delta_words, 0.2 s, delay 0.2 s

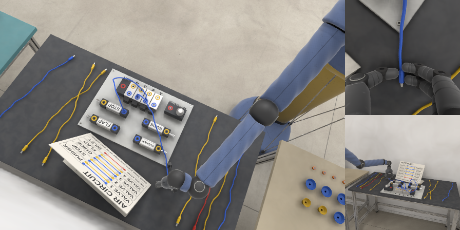R 119 1249 62, 0 100 -1, 99 0 17, 9, tips 0 -20 158, 15 8 160, -15 16 160. Base. Camera 1251, 10 94 32, 99 -10 0

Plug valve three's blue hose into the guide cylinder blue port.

R down 1 close 9t500508497i500495497m500495498 B500500500
